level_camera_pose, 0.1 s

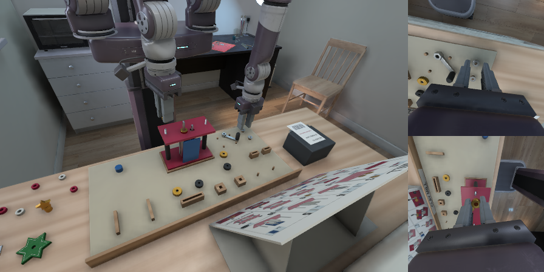R -92 299 433, -1 100 -1, -62 0 78, 20. L 187 452 608, 0 100 0, 90 0 43, 28. Base. Camera 497, 3 65 76, 100 -5 0
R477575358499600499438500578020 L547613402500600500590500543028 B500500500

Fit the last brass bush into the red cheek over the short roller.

R489572362500600500444500583000
